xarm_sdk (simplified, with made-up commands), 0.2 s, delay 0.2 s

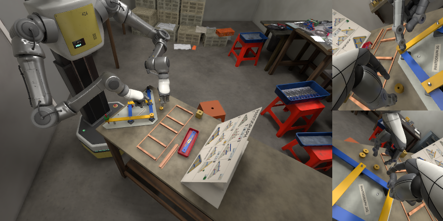R 530 -39 97, 0 0 -100, 71 70 0, 0, tips 27 86 101, 31 119 131, 6 44 70, -11 41 63. L 593 101 63, 0 0 -100, -70 71 0, 21, tips 14 -25 134, 16 -77 136, 7 -47 80, -11 -44 71. Base. Camera 1032 -496 822, -37 55 -75, 81 58 3
right.set_servo_cartesian([529.6, -39.4, 97.0, -180.0, 0.0, 134.7])
right.set_gripper_position(0)
right.move_thumb(27.3, 85.7, 101.5)
right.move_index(31.2, 118.6, 130.7)
right.move_middle(5.6, 43.5, 70.0)
right.move_ring(-10.8, 40.6, 63.4)
left.set_servo_cartesian([593.0, 100.6, 62.7, -179.9, -0.3, -135.6])
left.set_gripper_position(176)
left.move_thumb(14.3, -24.6, 134.2)
left.move_index(16.5, -77.4, 135.8)
left.move_middle(6.5, -47.1, 80.0)
left.move_ring(-10.6, -43.6, 71.0)
base.move(0.0, 0.0, 0.0)

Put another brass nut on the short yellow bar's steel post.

right.set_servo_cartesian([529.9, -39.9, 96.8, -180.0, -0.1, 134.8])
right.set_gripper_position(4)
right.move_thumb(27.5, 85.4, 101.8)
right.move_middle(6.3, 43.8, 68.8)
right.move_ring(-10.7, 40.5, 64.2)
left.set_servo_cartesian([594.9, 93.3, 30.8, -180.0, 0.1, -135.1])
left.set_gripper_position(170)
left.move_thumb(14.2, -23.9, 134.2)
left.move_index(16.4, -77.0, 135.7)
left.move_middle(6.5, -47.3, 80.3)
left.move_ring(-10.6, -43.2, 70.4)
base.move(0.2, 0.1, 0.0)
